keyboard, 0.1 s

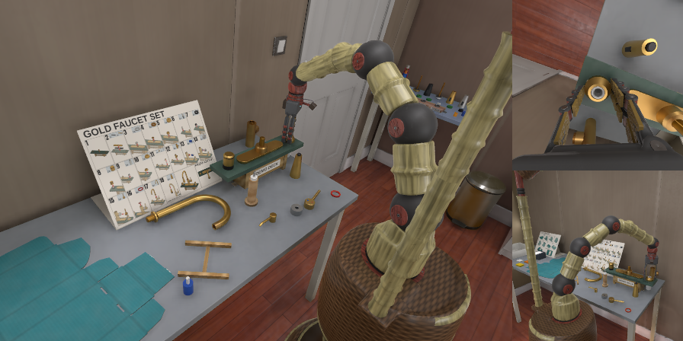R 214 687 1273, 0 100 0, -38 0 -93, 55. Base. Camera 818, 5 57 82, 100 -9 0

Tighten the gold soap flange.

> e12 x5
